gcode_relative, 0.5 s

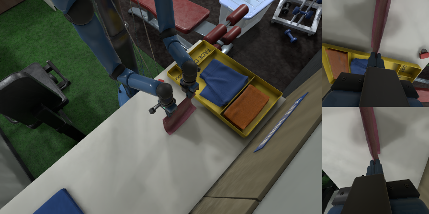R 496 -143 189, 14 0 -99, 99 0 14, 4. L 496 20 189, 14 -4 -99, -99 0 -14, 6. Base. Camera 783 -437 1206, -31 26 -91, 70 71 -4

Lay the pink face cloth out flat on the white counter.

T1 G91 G1 X-44.5 Y0.4 Z-33.3 A0.0 B2.4 C-0.1 S0.9
T2 G91 G1 X-44.8 Y0.2 Z-33.4 A0.3 B2.2 C0.1 S7.2
